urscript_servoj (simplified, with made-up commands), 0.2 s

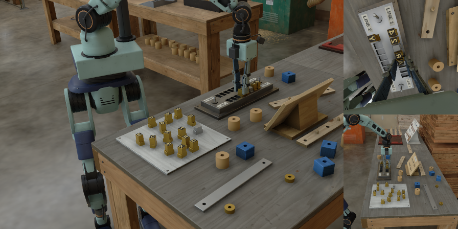R joints -43 48 16 82 -16 51 -48, 379 464 59, 0 0 -100, 93 36 1, 27. Torso joints 399. Base. Camera 1637 -174 704, -85 24 -47, 31 95 -7
servoj([-0.7439, 0.8428, 0.2840, 1.4371, -0.2741, 0.8952, -0.8292])
rq_move(205)
set_torso([0.399])
set_base([0.000, 0.000, 0.0000])

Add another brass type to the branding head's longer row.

servoj([-0.7402, 0.8213, 0.2899, 1.4332, -0.2686, 0.9207, -0.8331])
set_base([0.000, 0.000, -0.0001])
